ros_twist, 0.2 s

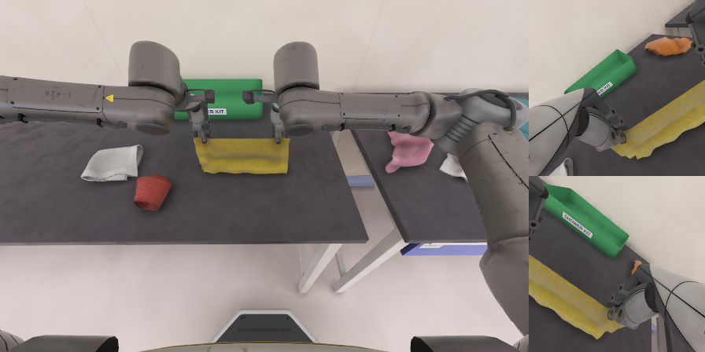R 591 -38 130, -5 -1 -100, 100 0 -5, 0, tips 17 40 135, 25 53 136, 9 55 135, -11 51 131. L 591 173 130, -5 0 -100, -100 0 5, 0, tips 17 -40 135, 26 -55 136, 7 -57 135, -11 -51 131. Base. Head 0 49. Camera 133 1 482, 66 0 -75, 0 -100 0

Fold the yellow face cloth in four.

right_twist: {linear: {x: 0.088, y: -0.001, z: -0.099}, angular: {x: 0.04, y: 0.30, z: -0.01}}
right_gripper: {position: 0.000}
right_thumb: {thumb_x: 0.000, thumb_y: 0.000, thumb_z: 0.005}
right_index: {index_x: 0.000, index_y: 0.000, index_z: 0.000}
right_middle: {middle_x: 0.000, middle_y: 0.000, middle_z: 0.000}
right_ring: {ring_x: 0.000, ring_y: 0.000, ring_z: 0.000}
left_twist: {linear: {x: 0.086, y: -0.001, z: -0.100}, angular: {x: 0.00, y: 0.30, z: 0.01}}
left_gripper: {position: 0.000}
left_thumb: {thumb_x: 0.000, thumb_y: 0.000, thumb_z: 0.000}
left_index: {index_x: 0.000, index_y: 0.000, index_z: 0.000}
left_middle: {middle_x: 0.000, middle_y: 0.000, middle_z: 0.000}
left_ring: {ring_x: 0.000, ring_y: 0.000, ring_z: 0.000}
cmd_vel: {linear: {x: 0.000, y: 0.000}, angular: {z: 0.00}}
head: {pan: 0.00, tilt: 0.00}
